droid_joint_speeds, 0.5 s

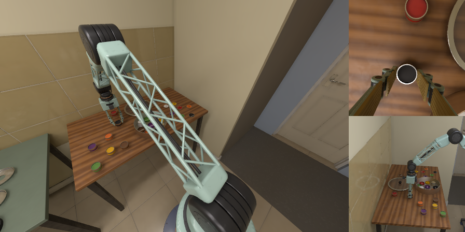R joints -5 56 79 0 46 10, 955 82 53, 0 0 -100, -8 -100 0, 55. Torso joints 151. Base. Camera 46 157 769, 59 -47 -65, -62 -78 0

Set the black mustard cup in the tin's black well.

[0.01, -0.10, 0.05, 0.00, 0.05, 0.03, 0.79, 0.000, 0.000, 0.000, 0.000]
